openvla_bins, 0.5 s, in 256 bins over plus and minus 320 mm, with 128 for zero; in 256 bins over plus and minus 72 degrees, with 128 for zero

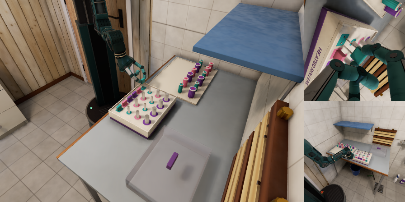R -63 -115 890, 66 75 11, 53 -35 -77, 33, tips 0 30 106, 21 12 153, -19 11 152. Base. Camera 1468, 4 -73 -68

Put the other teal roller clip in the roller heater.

128 129 128 127 126 126 32 128 128 128 128 128 128 128 128 128 128 128 128
